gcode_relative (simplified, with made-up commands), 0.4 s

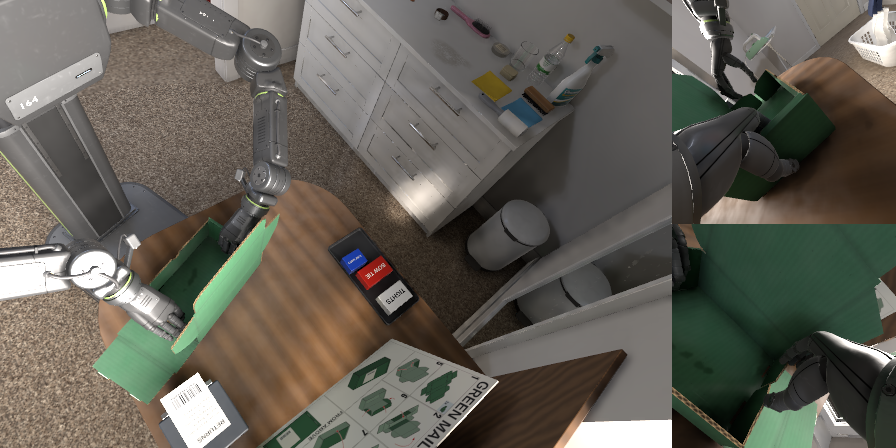R 539 -187 77, 1 0 -100, 99 15 1, 49, tips 12 12 106, 17 69 107, 3 77 105, -11 80 102, -23 80 90. L 518 33 22, 0 -12 -99, 2 99 -12, 14, tips 13 -25 105, 17 -52 105, 3 -51 106, -11 -50 102, -23 -49 92. Base. Camera 797 -266 888, -11 51 -86, 82 54 22

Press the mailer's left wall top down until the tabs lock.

T1 G91 G1 X0.9 Y-0.6 Z-2.5 A0.4 B-0.1 C0.5 S44.3
T1 M100 (thumb) -1.4 -26.3 3.7
T1 M100 (index) 1.1 7.8 -1.0
T1 M100 (middle) 0.1 -2.9 1.2
T1 M100 (ring) 0.0 -6.5 0.0
T1 M100 (little) -0.1 -4.3 0.8
T2 G91 G1 X0.6 Y0.0 Z-0.4 A0.0 B0.0 C0.0 S13.0
